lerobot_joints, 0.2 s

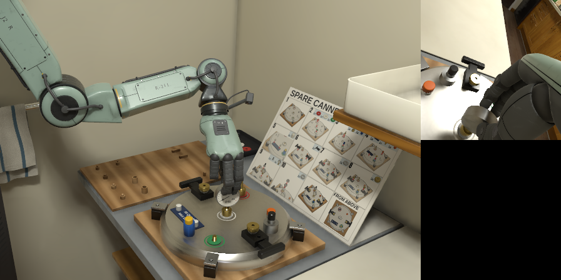R joints 63 19 83 -38 -103 88, 203 -514 145, 0 0 -100, -94 -35 0, 18, tips 20 35 148, 31 73 150, 8 72 150, -13 52 67. Torso joints 800. Base. Camera -766 -605 696, 90 13 -41, 15 -99 3
{"j1.pos": 62.9, "j2.pos": 18.7, "j3.pos": 83.2, "j4.pos": -38.0, "j5.pos": -103.3, "j6.pos": 88.3, "grip.pos": 16, "thumb_x.pos": 19.8, "thumb_y.pos": 35.3, "thumb_z.pos": 147.9, "index_x.pos": 31.2, "index_y.pos": 73.2, "index_z.pos": 150.4, "middle_x.pos": 8.5, "middle_y.pos": 72.4, "middle_z.pos": 150.5, "ring_x.pos": -13.4, "ring_y.pos": 52.0, "ring_z.pos": 67.4, "t1.pos": 799.6, "forward.pos": 0.0, "left.pos": 0.0, "turn_left.pos": 0.0}

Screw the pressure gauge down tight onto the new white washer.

{"j1.pos": 63.4, "j2.pos": 15.5, "j3.pos": 89.6, "j4.pos": -37.4, "j5.pos": -99.0, "j6.pos": 77.3, "grip.pos": 17, "thumb_x.pos": 19.9, "thumb_y.pos": 34.0, "thumb_z.pos": 148.7, "index_x.pos": 31.3, "index_y.pos": 74.5, "index_z.pos": 150.4, "middle_x.pos": 8.6, "middle_y.pos": 72.9, "middle_z.pos": 150.6, "ring_x.pos": -13.3, "ring_y.pos": 52.1, "ring_z.pos": 67.4, "t1.pos": 799.6, "forward.pos": -0.1, "left.pos": 0.0, "turn_left.pos": 0.0}
